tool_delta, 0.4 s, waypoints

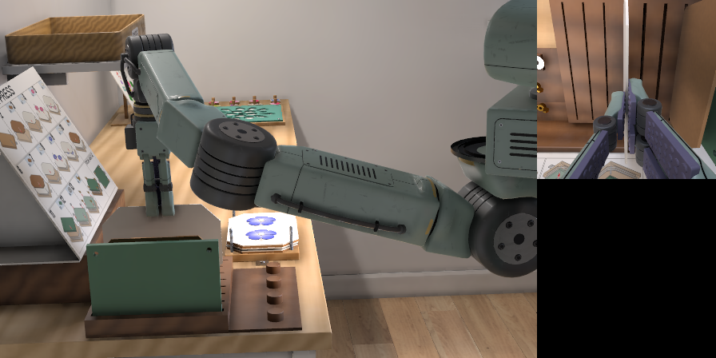R -193 427 1408, 0 100 0, 2 0 -100, 1. Base. Camera 587, -1 27 96, 100 3 0

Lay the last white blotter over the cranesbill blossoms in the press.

R528458469519480481499 B500500500
